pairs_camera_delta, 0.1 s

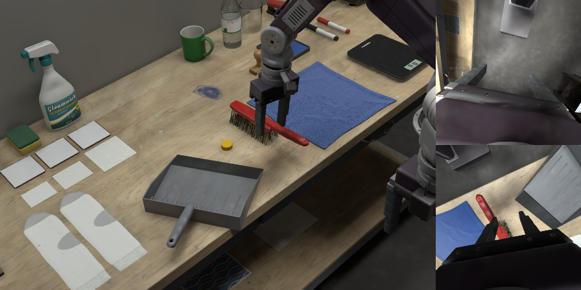R 132 -50 1458, -1 74 68, -84 36 -40, 55. L 321 156 907, 7 75 65, 66 45 -60, 110. Camera 1045, -7 -75 -65

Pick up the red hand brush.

R: position x=+28 y=-19 z=+25 rotation rx=+1.1 ry=-3.7 rz=-5.9 | L: position x=+0 y=+0 z=+0 rotation rx=+0.0 ry=-0.1 rz=+0.1
